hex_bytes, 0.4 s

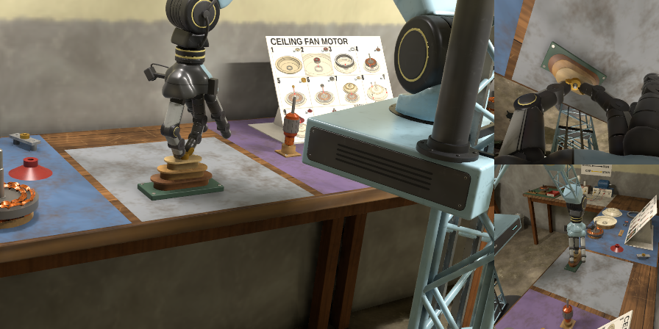R -87 440 1389, 1 100 1, 47 -2 88, 15, tips 0 -23 175, 30 119 162, 0 16 176, -30 118 163. Camera 540, 3 32 95, 100 -10 0

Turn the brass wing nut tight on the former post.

8087F17F88027EABA9FF38007E580B80077785680081B81A800784854
